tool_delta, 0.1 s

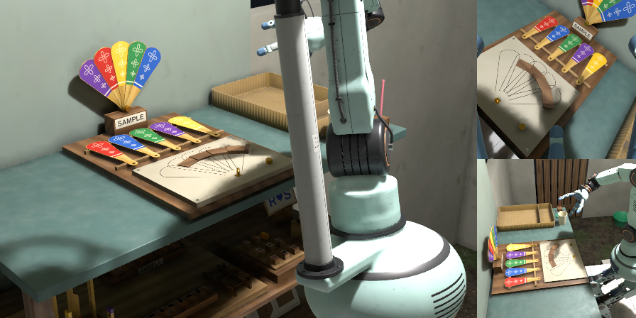R 81 448 1690, -87 45 20, 33 24 91, 142, tips 0 -82 147, 71 41 147, -71 41 147. Base. Camera 773, 0 40 92, 100 1 0

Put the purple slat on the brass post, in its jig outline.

R501501504502499497500t500506500i495498500m505498500 B500500500
